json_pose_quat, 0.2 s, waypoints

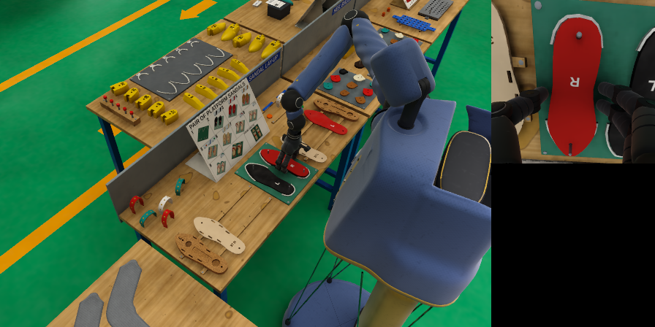R 476 -328 32, 5 -2 -100, 16 99 -1, 77, tips 0 -51 176, 15 48 178, -15 50 178. Base. Camera 52 930 1484, 30 -59 -74, -89 -46 0
{"arm": {"position": [0.476, -0.328, 0.032], "rotation": [0.028, 0.081, 0.996, -0.006], "gripper": 0.077, "thumb": [0.000, -0.051, 0.176], "index": [0.015, 0.048, 0.178], "middle": [-0.015, 0.050, 0.178]}, "base": [0.000, 0.000, 0.000]}

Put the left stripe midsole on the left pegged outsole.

{"arm": {"position": [0.475, -0.329, 0.040], "gripper": 0.078, "thumb": [0.000, -0.050, 0.176], "index": [0.015, 0.049, 0.178], "middle": [-0.015, 0.049, 0.178]}}
